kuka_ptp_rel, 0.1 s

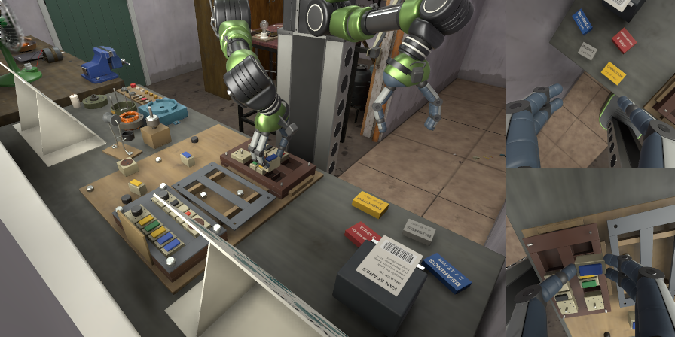R joints -42 17 70 35 -108 63, 373 127 108, 0 -1 -100, 96 -27 0, 38, tips 0 -28 145, 12 27 147, -12 28 146. L joints 64 -28 134 33 -114 54, 232 396 215, 17 27 -95, 39 -90 -19, 80, tips 0 49 146, 12 -48 147, -12 -48 147. Torso joints 841. Base. Camera 941 479 558, -66 -48 -59, -57 82 -3

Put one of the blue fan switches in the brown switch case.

R: PTP_REL {A1 -0.21, A2 0.17, A3 -0.80, A4 -0.07, A5 0.47, A6 -1.12}
R: GRIP(23.5)
L: PTP_REL {A1 -0.09, A2 0.00, A3 0.00, A4 -0.01, A5 0.04, A6 0.07}
L: GRIP(79.5)
